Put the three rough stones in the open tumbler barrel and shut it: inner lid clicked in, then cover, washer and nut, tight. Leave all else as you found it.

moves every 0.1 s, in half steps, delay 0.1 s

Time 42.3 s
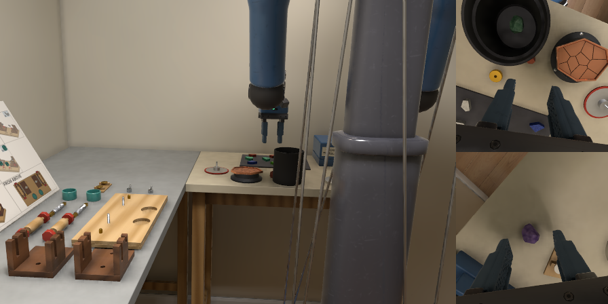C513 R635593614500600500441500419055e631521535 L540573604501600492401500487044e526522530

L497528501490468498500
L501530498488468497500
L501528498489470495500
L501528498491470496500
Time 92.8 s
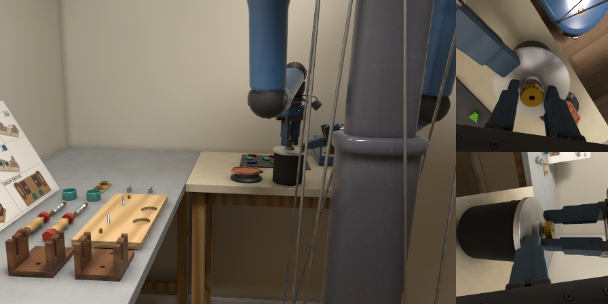C513 R563572587406533498467405499000e628526514 L553570586500600500432500427035e526525513

L501500503500390500500
L499500502501390498500
L499500502501392498500
L499500502500392500500
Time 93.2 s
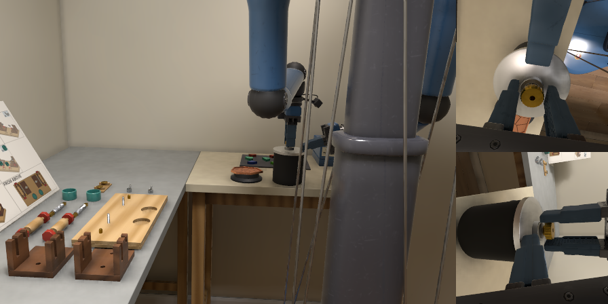C513 R563572587405533498467405499000e628526514 L553570586500600500509500400035e526526513

L499500502500392500500
L499502502500392500500
L499502502500416500500
L501500503500460500500
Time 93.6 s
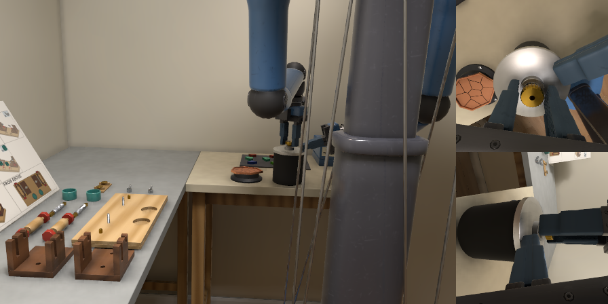C513 R563572587405533498467405499000e628526514 L553570586500600500578500438035e525526513

hold
hold
L499502502
L499502502500500500465
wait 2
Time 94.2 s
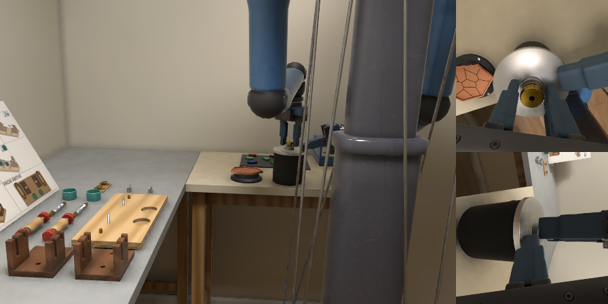C513 R563572587405533498467405498000e628526514 L553570586500600500584500446035e525526513

hold
hold
hold
L499500502500526500500
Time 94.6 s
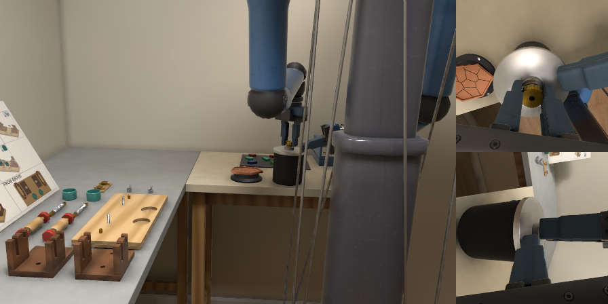C513 R563572587405533498467405499000e628526514 L553570586500600500584500446027e525526513

L499500502500570500500
L499500502499598502500
L499500502499606502500
L499500502500608500500
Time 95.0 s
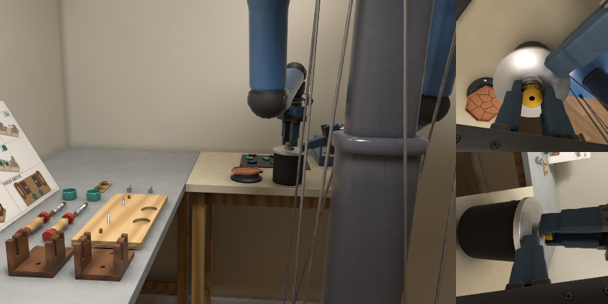C513 R563572587405533498467405499000e628526514 L553570586500600500543500410027e525526513

L499500502500610500500
L499500502500610500500
L499500502500608500500
L499500502500608500500
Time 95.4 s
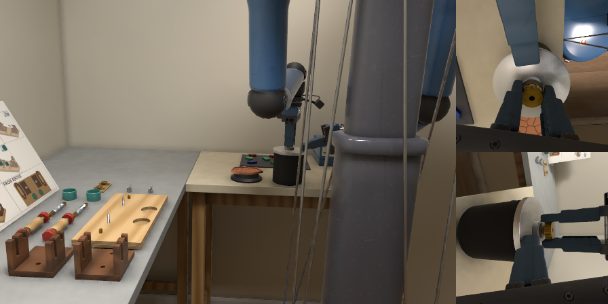C513 R563572587405533498467405499000e628526514 L553571586500600500461500408027e525526513

L499500502500608500500
L499500502499608502500
L499500502499610502500
L499500502500610500500
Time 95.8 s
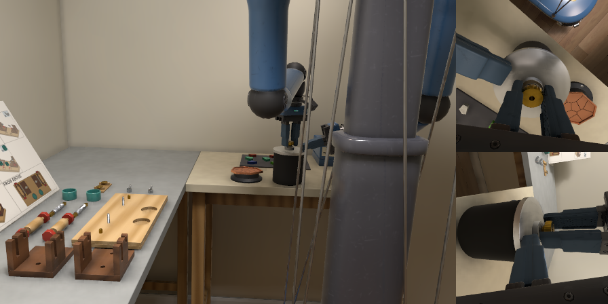C513 R563572587405533498467405498000e628526514 L553571586500600500406500467027e525526513

L499500502500608500500
L501500503499608502500
L501500503500608500500
L499500502500608500500
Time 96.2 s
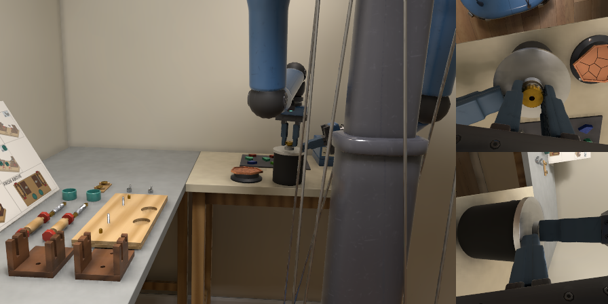C513 R563572587406533498467405498000e628526514 L553571586500600500412500548027e525526513

L501500503500610500500
L501500503500610500500
L501500503500608500500
L501500503500608500500
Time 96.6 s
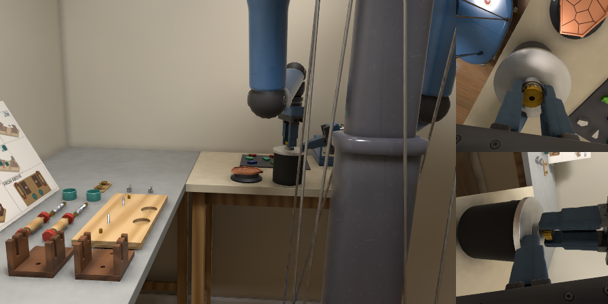C513 R563572587406533498467405499000e628526514 L553571586500600500476500597027e525526513

L501498503500608500500
L501498503500608500500
L501498503500608500500
L501498503500610500500
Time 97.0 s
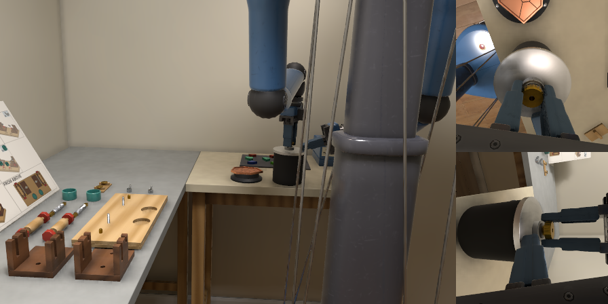C513 R563572587406533498467405499000e628526514 L553571586500600500556500583027e526526513

L499498502500610500500
L499498502500608500500
L499498502500608500500
L499498502500584500500
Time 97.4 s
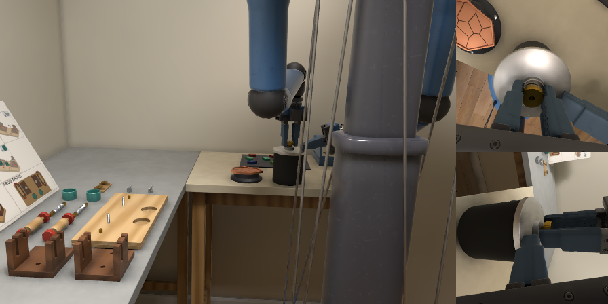C513 R563572587405533498467405499000e628526514 L553571586500600500599500514027e526526513

L499498502500540500500
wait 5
L499496502
hold
hold
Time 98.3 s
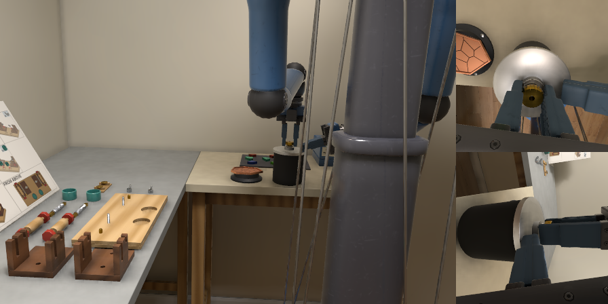C513 R563572587405533498467405499000e628526514 L553571586500600500599500486027e525526513

L499496502500500500510
L499496502500500500509
hold
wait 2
L500502500
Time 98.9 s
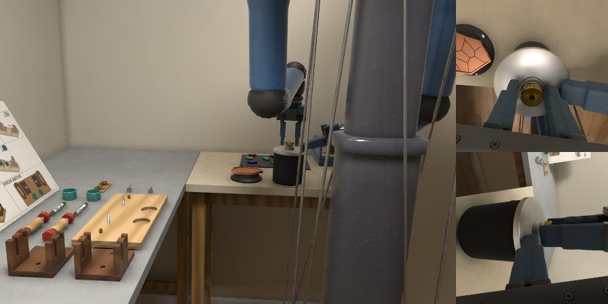C513 R563572587405533498467405498000e628526514 L553570587500600500599500486036e526525513

L500502500500476500500
L499502502500430500500
L499502502500400500500
L499500502500394500500
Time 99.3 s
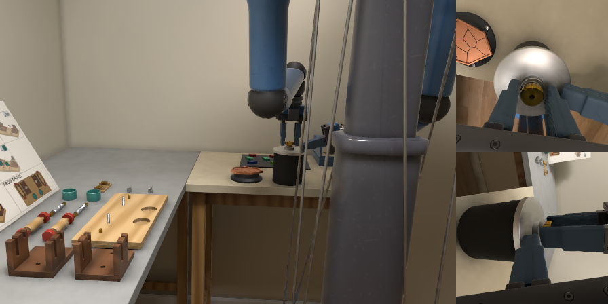C513 R563572587405533498467405498000e628526514 L553570586500600500599500511036e525526513

L499500502500392500500
L499500502500390500500
L499502502500392500500
L499502502500392500500
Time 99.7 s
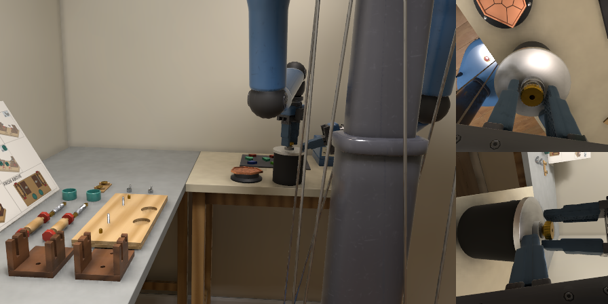C513 R563572587405533498467405498000e628526514 L553570586500600500559500581036e525526513

L499500502498392499500
L501500503498392499500
L501500503500392500500
L500500500500392500500
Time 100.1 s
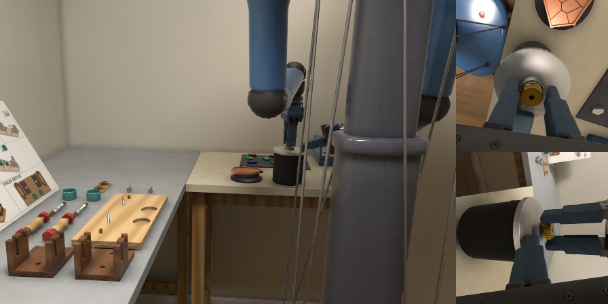C513 R563572587405533498467405498000e628526514 L553570586500600500480500598036e526525513

L500500500500392500500
L499502502500392500500
L499502502500390500500
L499500502500390500500
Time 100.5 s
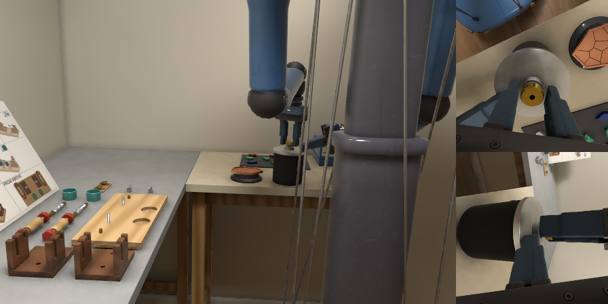C513 R563572587405533498467405498000e628526514 L553570586500600500414500551036e525526513

L499500502500392500500
L501500503500392500500
L501500503500392500500
L499500502500392500500
